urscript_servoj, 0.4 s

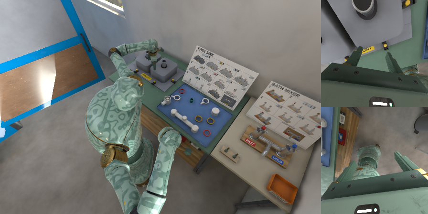R joints 137 50 -88 126 -99 123 -143, 365 -189 292, 0 0 -100, 0 -100 0, 110. L joints 92 132 -76 113 135 -111 36, 186 611 164, 0 1 -100, 31 -95 -1, 68. Torso joints 219. Base. Camera 367 -426 1067, -8 56 -83, 100 10 -3
servoj([2.3827, 0.8724, -1.5281, 2.2050, -1.7244, 2.1462, -2.4967]) # right
rq_move(0) # right
servoj([1.6018, 2.3042, -1.3350, 1.9680, 2.3520, -1.9397, 0.6255]) # left
rq_move(98) # left
set_torso([0.219])
set_base([0.000, 0.000, 0.0000])

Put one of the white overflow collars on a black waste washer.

servoj([2.3794, 0.8725, -1.5291, 2.2052, -1.7254, 2.1433, -2.4957]) # right
servoj([1.5439, 2.1474, -1.3124, 2.2280, 2.2838, -1.8307, 0.9049]) # left
rq_move(91) # left
set_torso([0.220])
set_base([0.000, 0.000, -0.0001])
